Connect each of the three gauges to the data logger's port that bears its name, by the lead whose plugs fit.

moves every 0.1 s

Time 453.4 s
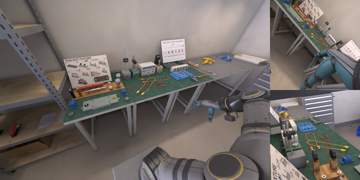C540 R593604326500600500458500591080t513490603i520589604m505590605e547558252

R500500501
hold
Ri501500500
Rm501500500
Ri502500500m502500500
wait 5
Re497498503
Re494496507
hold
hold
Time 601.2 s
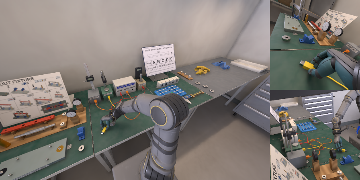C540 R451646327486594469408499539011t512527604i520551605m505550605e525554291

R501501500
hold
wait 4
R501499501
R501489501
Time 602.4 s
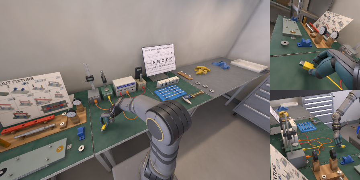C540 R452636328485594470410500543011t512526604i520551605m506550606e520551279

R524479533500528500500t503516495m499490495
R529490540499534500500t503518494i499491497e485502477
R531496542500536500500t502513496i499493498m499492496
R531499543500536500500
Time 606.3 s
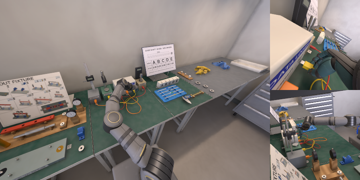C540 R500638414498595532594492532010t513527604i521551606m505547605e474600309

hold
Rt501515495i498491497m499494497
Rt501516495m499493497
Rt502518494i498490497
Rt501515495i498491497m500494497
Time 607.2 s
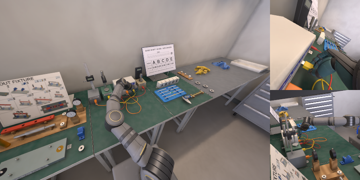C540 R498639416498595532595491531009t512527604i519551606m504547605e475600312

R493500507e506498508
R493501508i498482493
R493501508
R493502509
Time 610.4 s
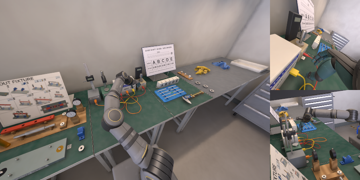C540 R502619409498594533595491531038t513513605i520565606m506563605e476590306

R511449478t500483500i500517500m499519500
R509459482t500482500i500518500m499519500
R506475489t500484499i500514500m500517500
Ri500511498
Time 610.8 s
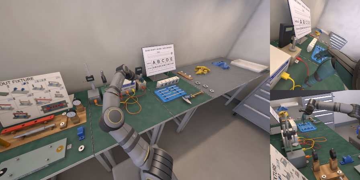C540 R504606404498595533595491531080t513493604i520586605m505586606e478582301

hold
hold
hold
hold
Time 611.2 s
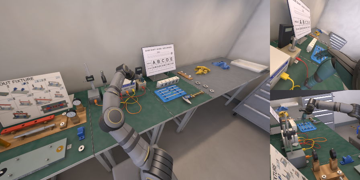C540 R504606403498595532595491531080t513490603i520590604m506589606e478582301

hold
hold
hold
hold
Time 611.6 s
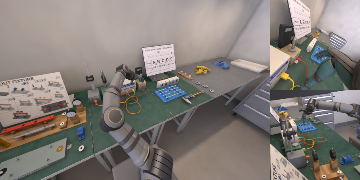C540 R504606404498595532595491531080t513490603i520590604m506589606e478582301

hold
hold
hold
hold
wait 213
done
